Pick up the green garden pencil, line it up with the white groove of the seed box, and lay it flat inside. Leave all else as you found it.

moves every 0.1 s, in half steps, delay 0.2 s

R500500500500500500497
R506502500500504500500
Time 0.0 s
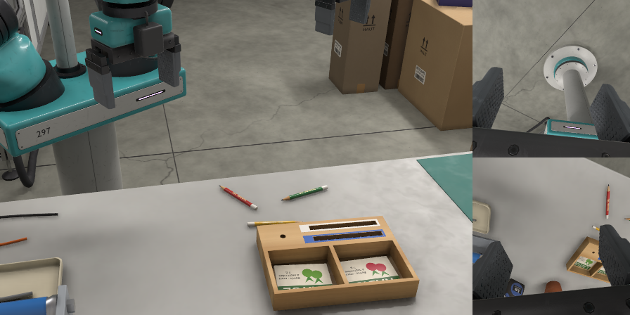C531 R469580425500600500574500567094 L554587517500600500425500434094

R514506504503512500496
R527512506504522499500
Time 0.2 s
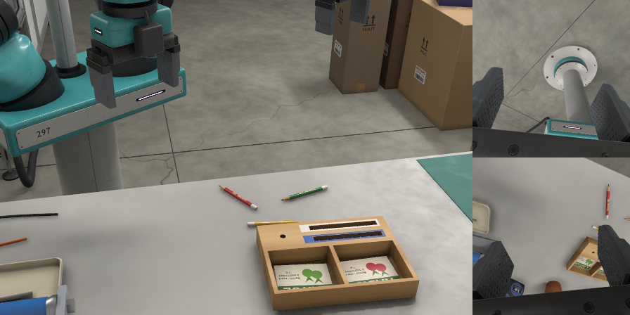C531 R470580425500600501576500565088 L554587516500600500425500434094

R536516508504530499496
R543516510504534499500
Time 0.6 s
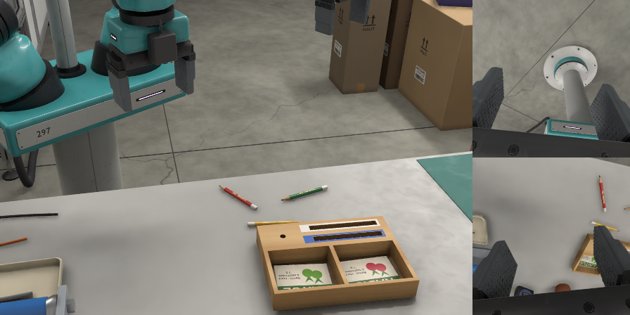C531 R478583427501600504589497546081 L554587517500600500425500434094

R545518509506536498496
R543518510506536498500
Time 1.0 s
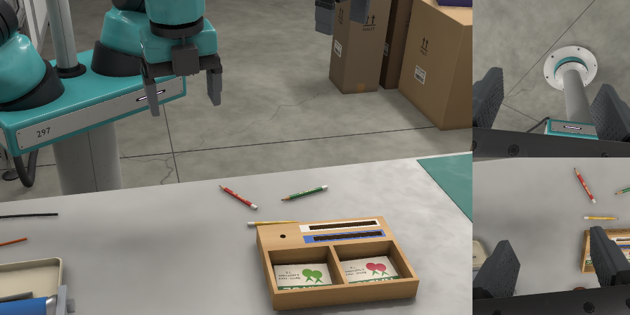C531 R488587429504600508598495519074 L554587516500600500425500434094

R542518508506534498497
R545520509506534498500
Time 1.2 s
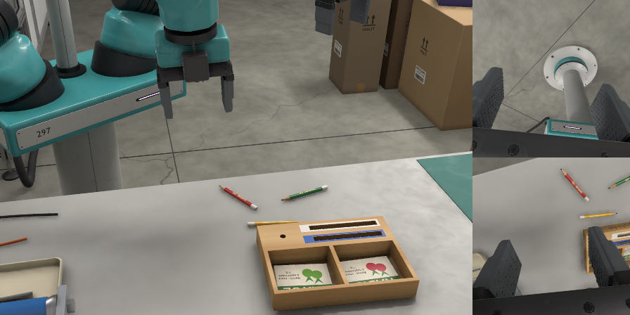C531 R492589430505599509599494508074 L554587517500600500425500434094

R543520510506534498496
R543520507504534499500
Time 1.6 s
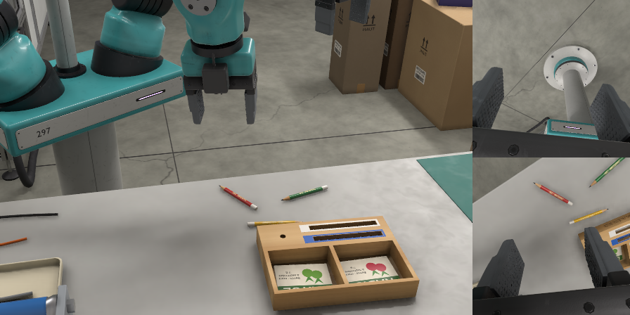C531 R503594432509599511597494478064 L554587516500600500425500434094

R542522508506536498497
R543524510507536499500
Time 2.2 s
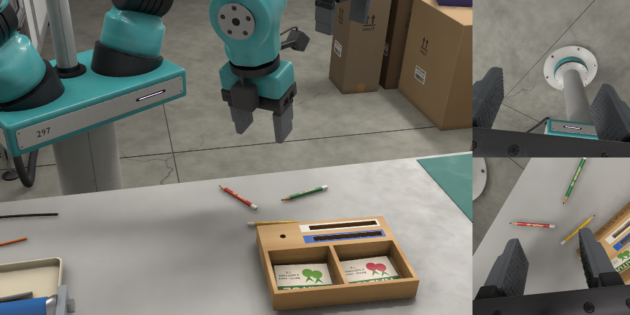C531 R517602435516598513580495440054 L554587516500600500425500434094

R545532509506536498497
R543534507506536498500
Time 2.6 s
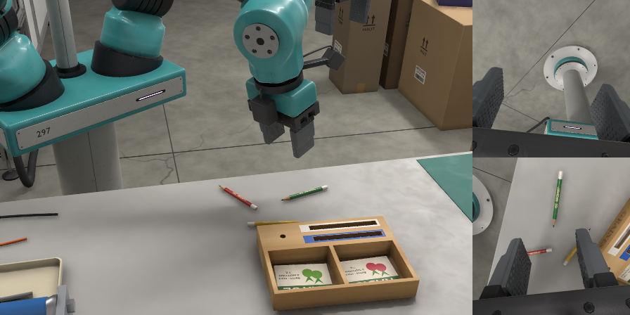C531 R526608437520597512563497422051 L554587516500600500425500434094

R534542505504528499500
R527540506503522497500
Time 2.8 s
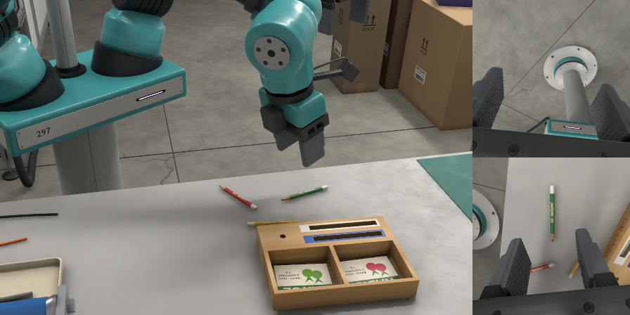C531 R531614438522597511550499414051 L554587517500600500425500434094

R520534504502516499500
R513520502502510499500
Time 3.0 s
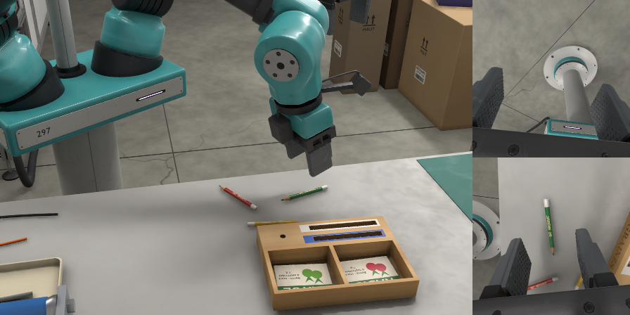C531 R534618438523597511545499411051 L554587516500600500425500434094

R506508500
R500500500500500500500
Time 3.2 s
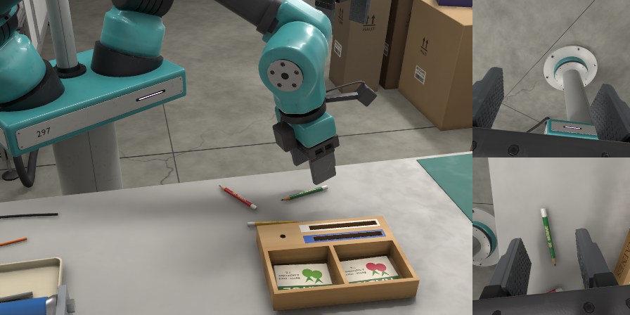C531 R535620438524597511541500409051 L554587517500600500425500434094

R500500500
R500500500500500500497
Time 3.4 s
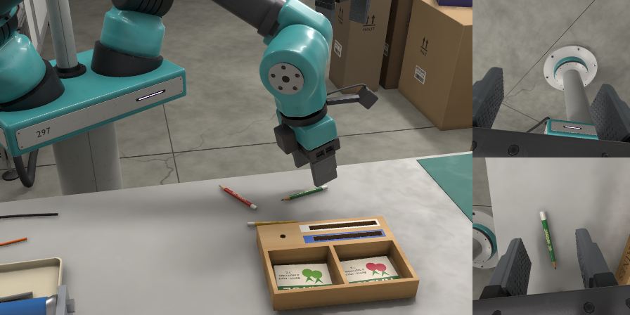C531 R535620438524597511541500409051 L554587517500600500425500434094

R493510501500498500500
R482526500500496500497
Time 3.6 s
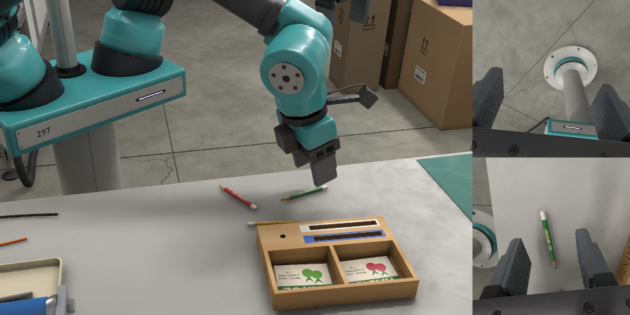C531 R535621438523597511541500409048 L554587517500600500425500434094

R479536500
R484538500500498500497
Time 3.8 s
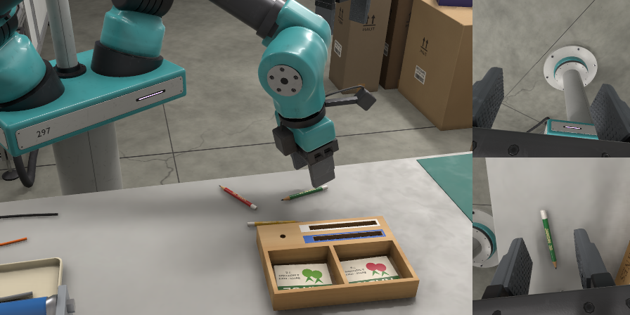C531 R533624438523597511542500409045 L554587516500600500425500434094

R490534501
R496526501500500500497
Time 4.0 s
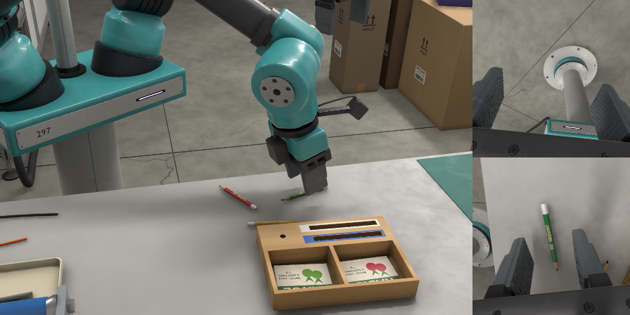C531 R531628439523597511543500410042 L554587517500600500425500434094

R498514501
R500502500500500500497
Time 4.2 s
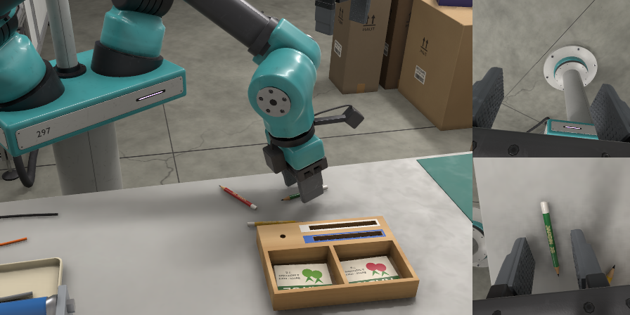C531 R531631439523597511543500410039 L554587517500600500425500434094

hold
R502500499500500500497
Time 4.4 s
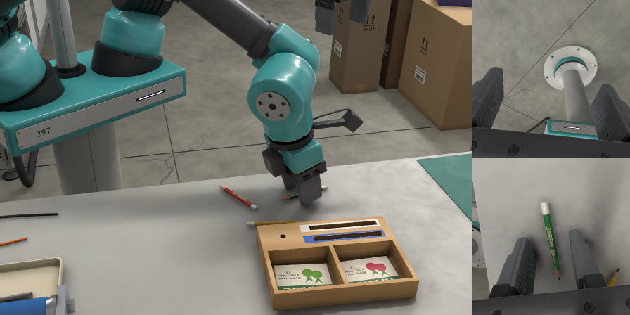C531 R531631439523597511543500410036 L554587516500600500425500434094

hold
R500500500500500500497
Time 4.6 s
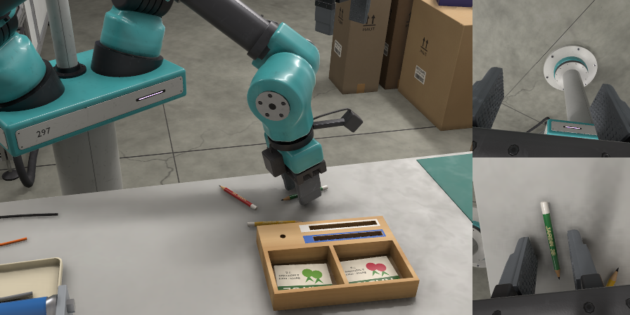C531 R531631438523597511543500410033 L554587516500600500425500434094

hold
R500500500500500500497
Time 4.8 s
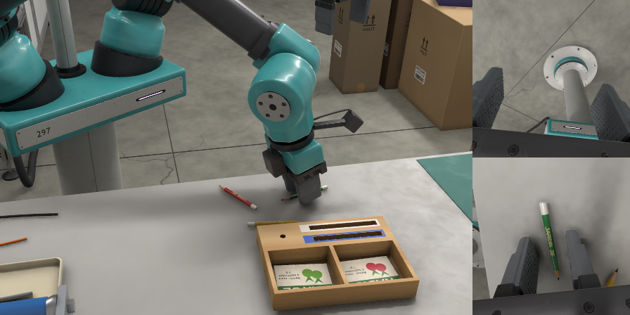C531 R531631438523597511543500410030 L554587517500600500425500434094

hold
R500500500500500500497
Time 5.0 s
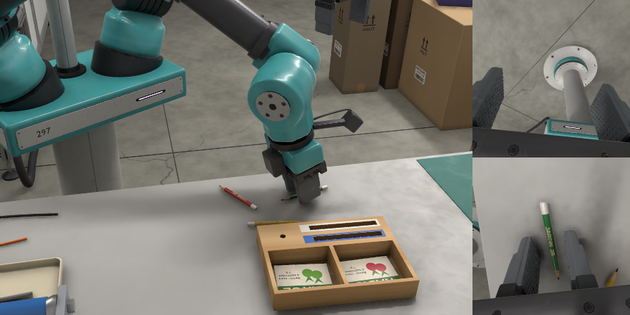C531 R531631438523597511543500410027 L554587517500600500425500434094

hold
R500500500500500500497
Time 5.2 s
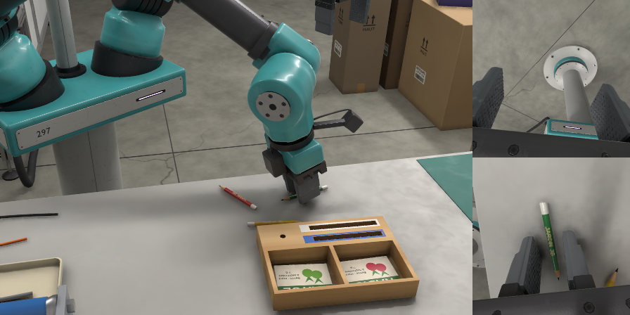C531 R531631439523597511543500410024 L554587517500600500425500434094

hold
R500500500500500500497
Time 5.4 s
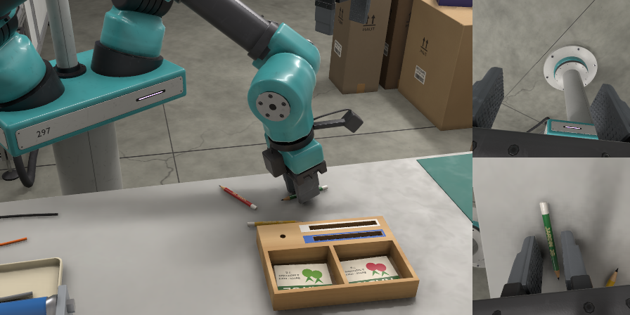C531 R531631439523597511543500410021 L554587516500600500425500434094

hold
R500500500500500500497
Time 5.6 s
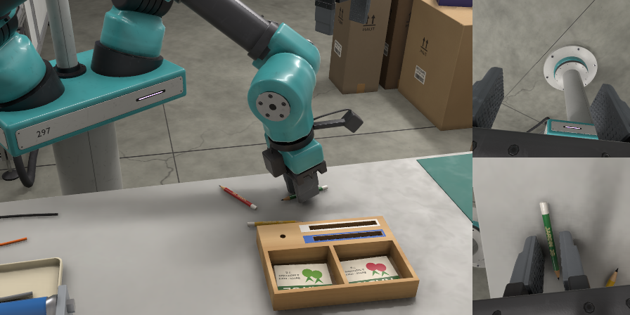C531 R531631438523597511543500410018 L554587517500600500425500434094

hold
R500500500500500500497
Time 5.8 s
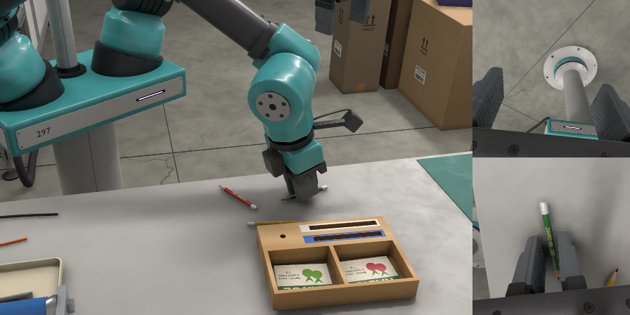C531 R531631439523597511543500410015 L554587517500600500425500434094

hold
R500500500500500500497
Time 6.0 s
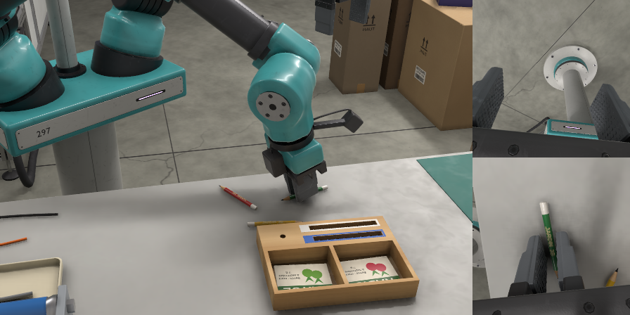C531 R531631438523597511543500410012 L554587517500600500425500434094

hold
R500500500500500500497
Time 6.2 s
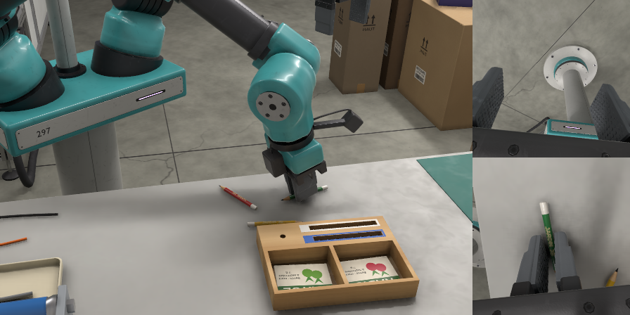C531 R531631438523597511543500410007 L554587517500600500425500434094

hold
hold
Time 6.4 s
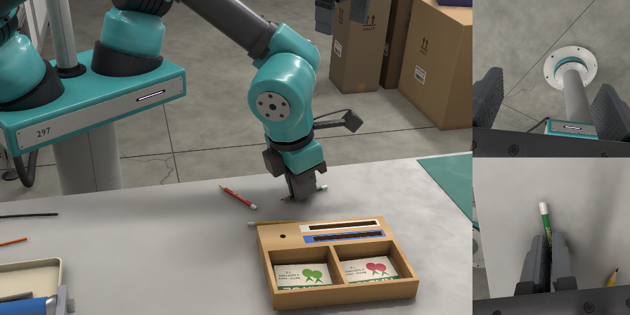C531 R531631438523597511543500410006 L554587517500600500425500434094

R500500500500500500507
hold
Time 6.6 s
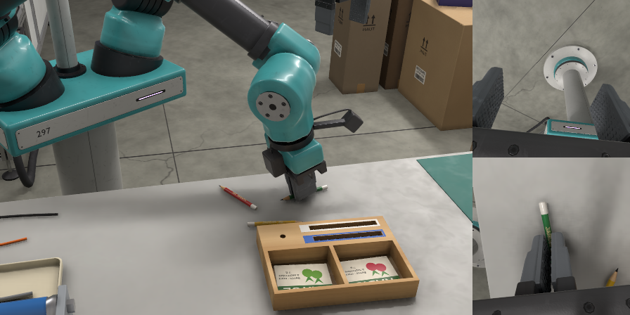C531 R531631438523597511543500410006 L554587517500600500425500434094

hold
hold
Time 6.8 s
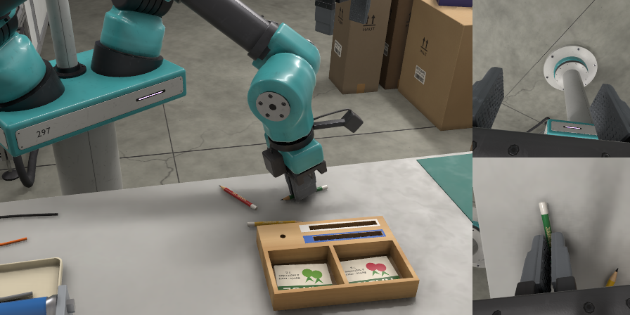C531 R531631438523597511543500410006 L554587516500600500425500434094

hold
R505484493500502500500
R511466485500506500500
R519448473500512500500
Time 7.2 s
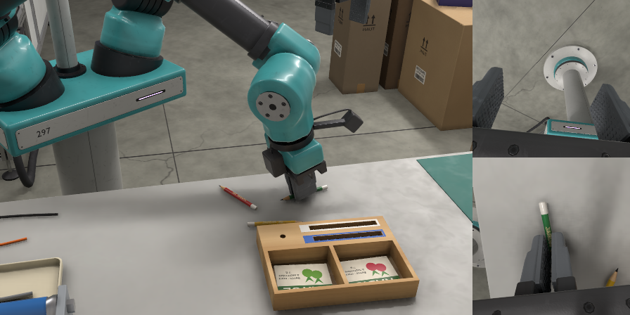C531 R531631438523597511543500410006 L554587517500600500425500434094

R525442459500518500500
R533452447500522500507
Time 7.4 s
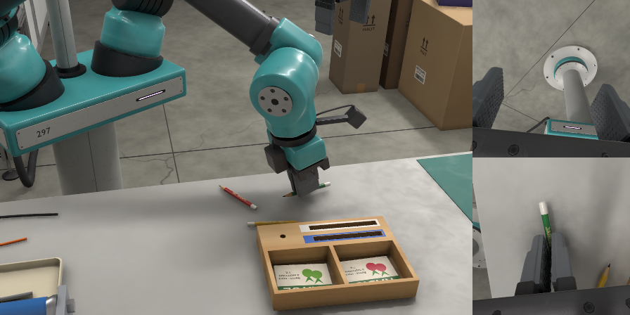C531 R533624435524597510538500408007 L554587517500600500425500434094

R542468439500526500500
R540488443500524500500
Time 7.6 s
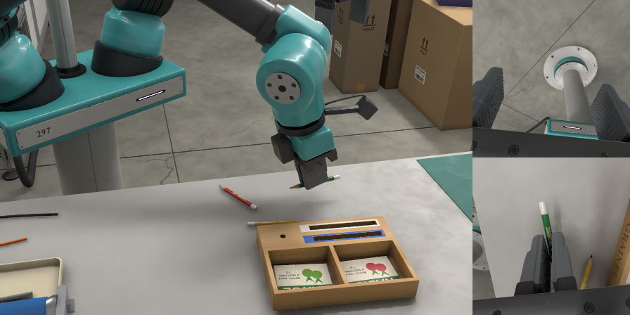C531 R537618429524597508531500405007 L554587517500600500425500434094

R531500451497520500500
R524506460497516500500
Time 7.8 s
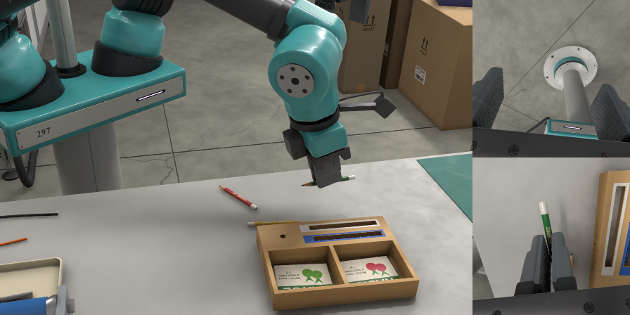C531 R541616424525597507523501403006 L554587517500600500425500434094

R517506474500512500500
R509506486
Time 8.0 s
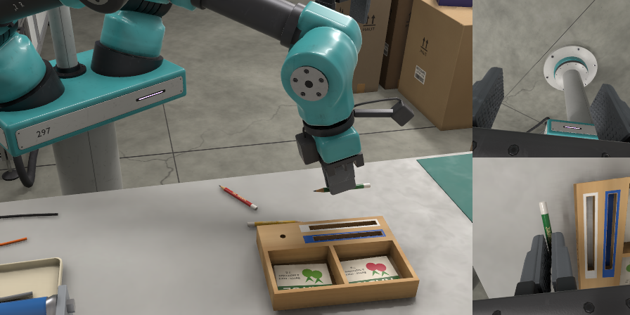C531 R544617419525597504516500401006 L554587517500600500425500434094

hold
R500500500
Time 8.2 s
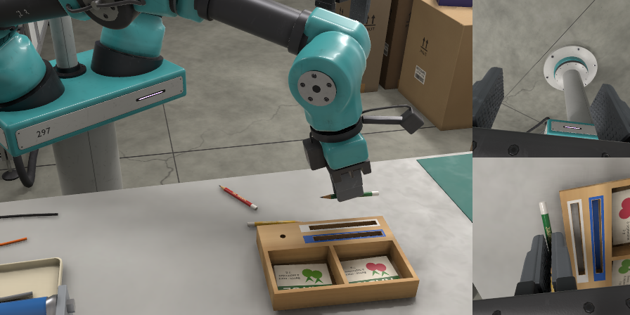C531 R545617417525597503513500401006 L554587516500600500425500434094

hold
R500500497
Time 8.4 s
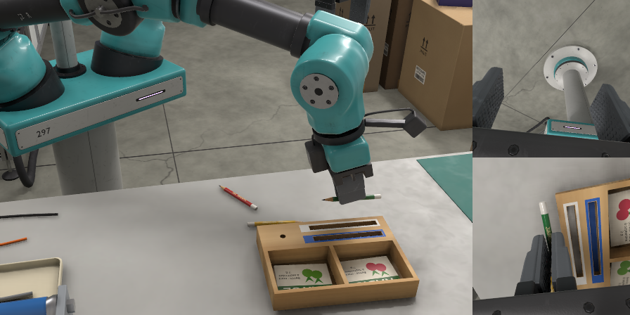C531 R545617417525597503513500401006 L554587516500600500425500434094

R495504488
R490510480
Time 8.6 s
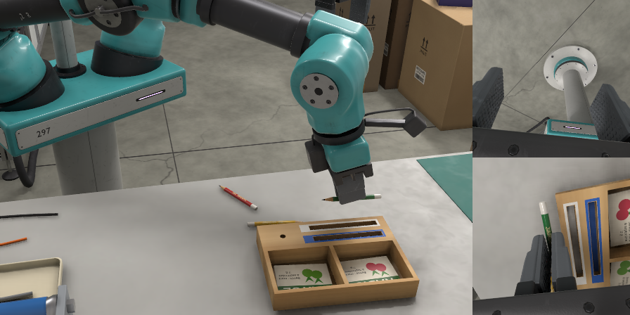C531 R546617417525597503513500401006 L554587517500600500425500434094

R485514474
R486516475
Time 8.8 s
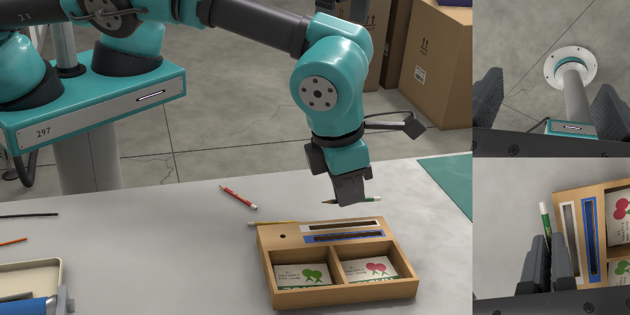C531 R544618414525597503513500401006 L554587516500600500425500434094

R489516478
R494518487500498500500
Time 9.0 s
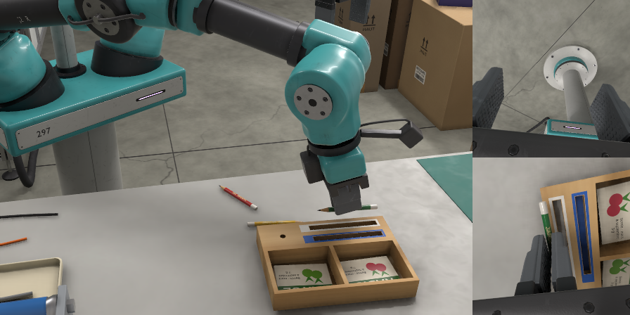C531 R542621411525597503513500401006 L554587516500600500425500434094

R498516494
R500512497
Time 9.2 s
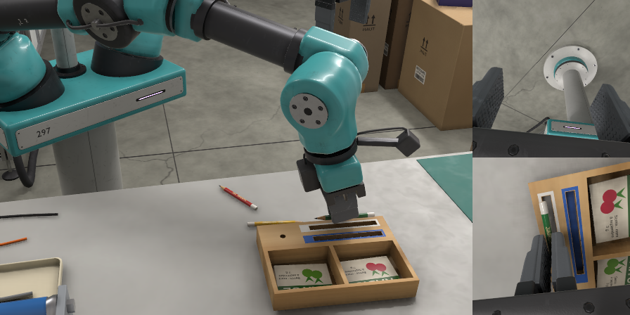C531 R542622410525597503513500401006 L554587517500600500425500434094

hold
hold
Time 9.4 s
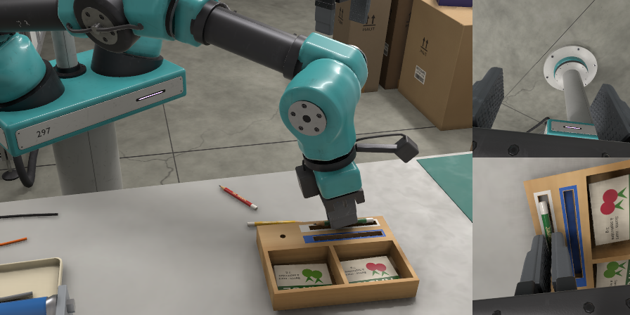C531 R542623410525597504514500401006 L554587517500600500425500434094

hold
R500500500500500500510
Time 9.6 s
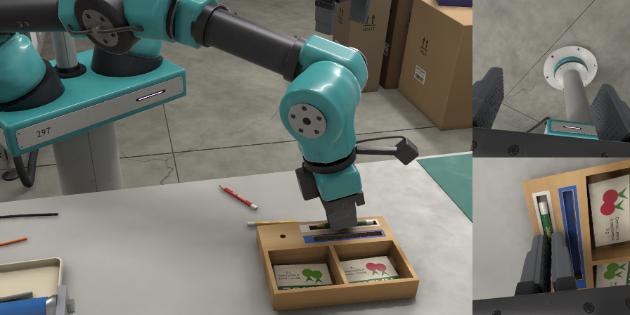C531 R542624409525597504514500401006 L554587516500600500425500434094

R500500500500500500506
hold
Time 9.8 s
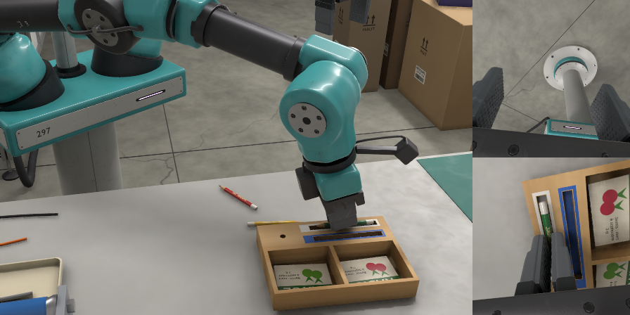C531 R542624409525597504514500401006 L554587516500600500425500434094

hold
R500490500
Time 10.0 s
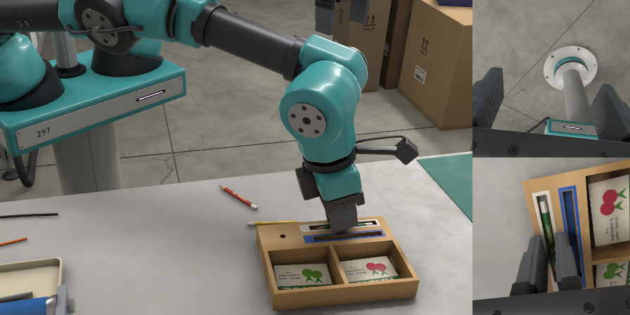C531 R542624409525597504514500401012 L554587517500600500425500434094

R498474501
R497452503
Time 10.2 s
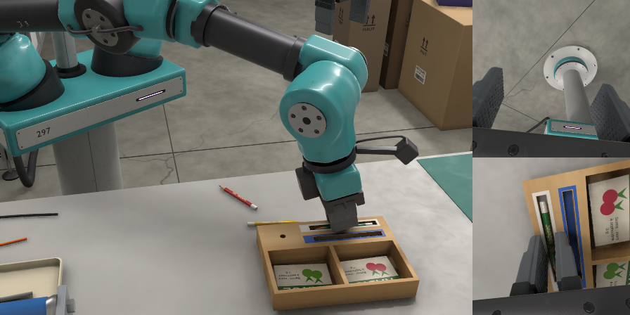C531 R542623409525597504514500401012 L554587516500600500425500434094

R492428507
R489410509500500500525
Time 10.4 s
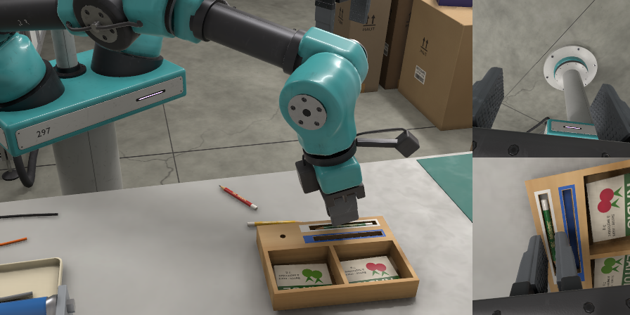C531 R542618410525597503514500401012 L554587516500600500425500434094

R487406509
R487418509500500500540
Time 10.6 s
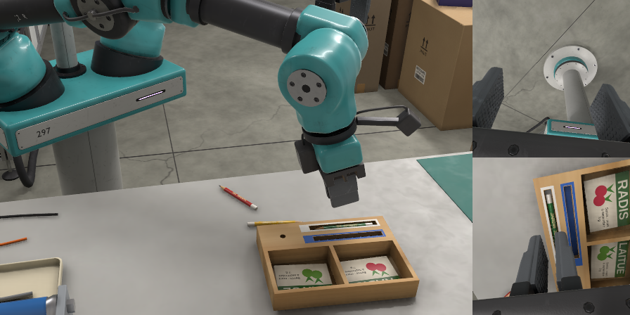C531 R540605411525597503514500401022 L554587517500600500425500434094

R488430511500500500536
R492456507
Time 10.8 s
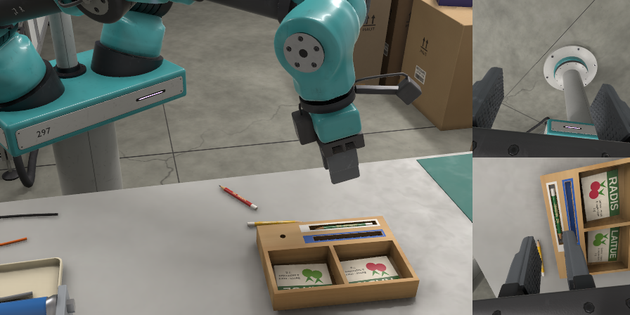C531 R539598412526597503514500401036 L554587517500600500425500434094

R496480501
hold
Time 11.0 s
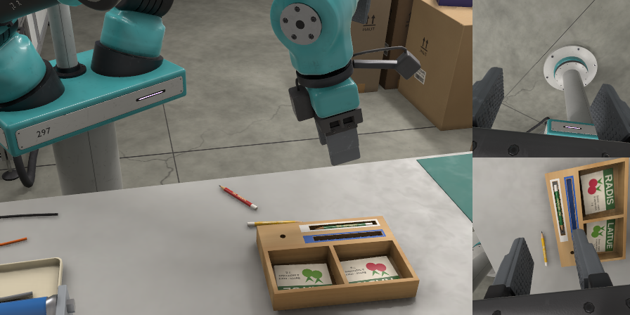C531 R538593413525597503514500401054 L554587517500600500425500434094

hold
hold
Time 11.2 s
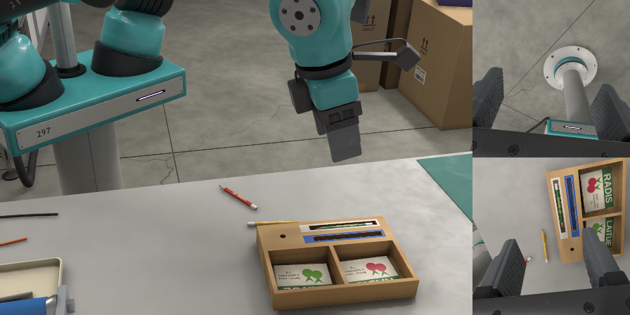C531 R538592412525597503514500401063 L554587517500600500425500434094

hold
hold
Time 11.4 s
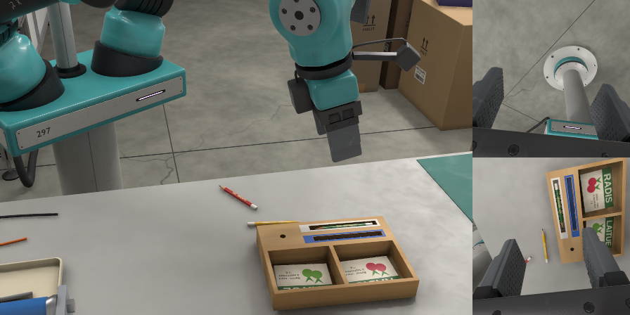C531 R538592412525597503514500401063 L554587517500600500425500434094

hold
hold
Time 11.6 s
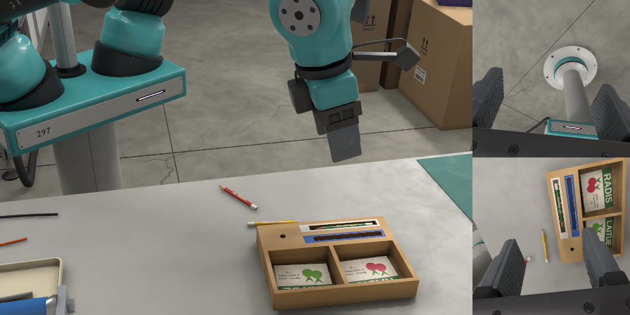C531 R538592412525597503514500401063 L554587517500600500425500434094

hold
hold
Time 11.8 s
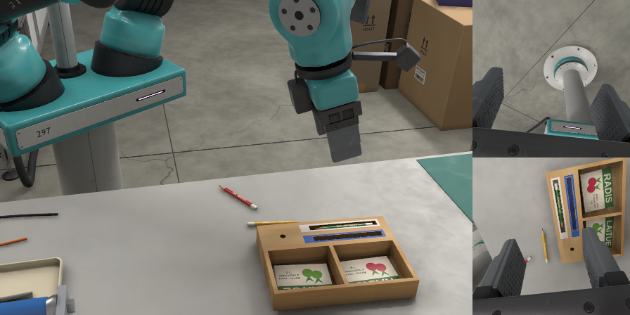C531 R538592412525597503514500401063 L554587517500600500425500434094

hold
hold
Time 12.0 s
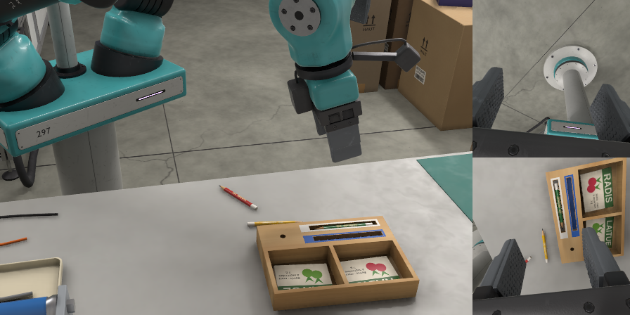C531 R538592412525597503514500401063 L554587517500600500425500434094

done
